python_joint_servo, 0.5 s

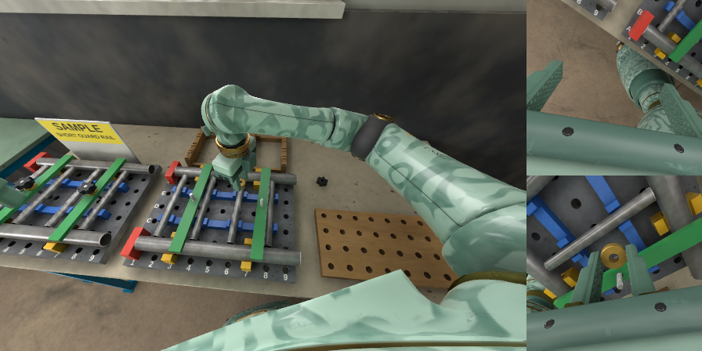R joints 81 17 -75 101 123 -130 79, 436 -35 146, 1 -1 -100, 75 -66 1, 27. L joints 169 66 -141 123 -98 114 -172, 348 332 327, 0 -1 -100, 0 -100 1, 110. Torso joints 336. Base. Head -15 51. Camera 141 -19 525, 61 -16 -77, -26 -97 0
right.servo_j([1.413, 0.301, -1.304, 1.771, 2.147, -2.266, 1.371])
right.gripper.move(0.027)
left.servo_j([2.954, 1.153, -2.453, 2.142, -1.702, 1.994, -3.005])
left.gripper.move(0.110)
torso.move(0.336)
base.move(0.000, 0.000, 0.000)
head.move(-0.261, 0.883)

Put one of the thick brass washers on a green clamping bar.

right.servo_j([1.458, -0.097, -1.300, 1.332, 2.068, -2.243, 1.315])
right.gripper.move(0.000)
left.servo_j([2.958, 1.151, -2.450, 2.140, -1.699, 1.997, -3.006])
torso.move(0.335)
